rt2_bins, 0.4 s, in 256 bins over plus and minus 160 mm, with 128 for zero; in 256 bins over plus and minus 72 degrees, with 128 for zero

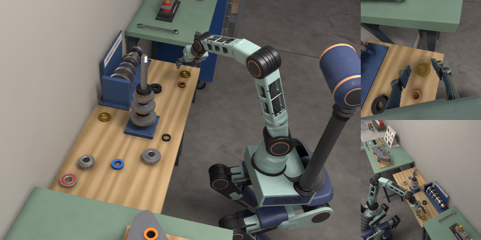R 332 -508 66, 11 -58 -81, -98 -18 0, 68. Base. Camera 639 1014 1136, -15 -72 -68, -99 12 9

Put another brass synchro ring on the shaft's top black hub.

0 128 128 103 128 128 128 129 128 128 128
